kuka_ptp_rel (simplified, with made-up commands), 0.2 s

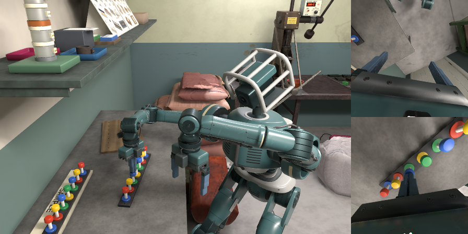R joints 92 61 -77 101 -87 104 118, 453 -322 85, 0 -1 -100, -98 -20 0, 2. L joints 124 11 -102 67 -57 99 -126, 492 43 232, 0 0 -100, 0 100 0, 110. Torso joints 236. Base. Camera 1004 509 752, -64 -66 -40, -72 70 0

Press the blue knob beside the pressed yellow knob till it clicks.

R: PTP_REL {A1 -1.25, A2 0.44, A3 -0.38, A4 0.40, A5 -0.74, A6 -1.34, A7 -0.20}
R: GRIP(6.1)
L: PTP_REL {A1 -0.09, A2 -0.20, A3 -0.04, A4 -0.30, A5 -0.02, A6 0.05, A7 -0.10}
